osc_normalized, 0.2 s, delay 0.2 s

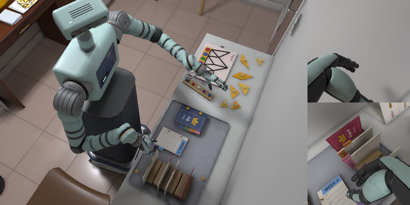R 377 -192 192, 43 69 -59, 36 -73 -59, 15, tips 13 25 105, 20 53 106, 5 53 105. L 593 199 227, 63 -20 -75, -72 22 -66, 81, tips 13 10 103, 18 -89 104, 3 -90 105. Base. Camera 547 -639 1438, -18 46 -87, 94 33 -2

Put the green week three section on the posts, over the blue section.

[-0.007, -0.113, -0.025, -0.097, -0.112, 0.186, 0.62, 0.000, 0.000, 0.000, 0.000, 0.000, 0.000, 0.000, 0.000, 0.000, 0.000, 0.000, 0.000, 0.000, 0.000, 0.000, -1.00, 0.000, 0.000, 0.000, 0.000, 0.000, 0.000, 0.000, 0.000, 0.000, 0.000, 0.000, 0.000]
